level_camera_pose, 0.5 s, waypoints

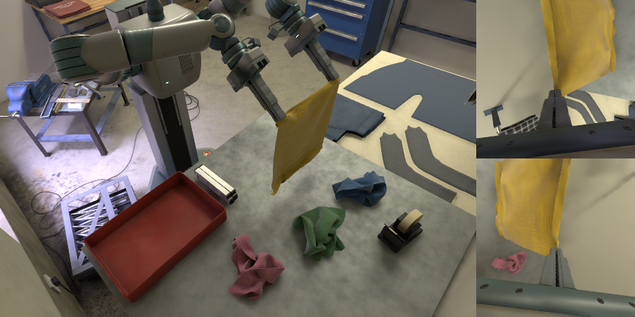R 78 498 604, 56 62 -56, 43 -79 -44, 3. L 248 498 773, 56 62 -55, -44 78 44, 2. Base. Camera 887, -4 73 68, 100 5 0
R520625401556562444543421456003 L562625443556562445456578544002 B500500500

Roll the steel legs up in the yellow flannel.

R528631392555562444543421456005 L571631435555562445456578544005
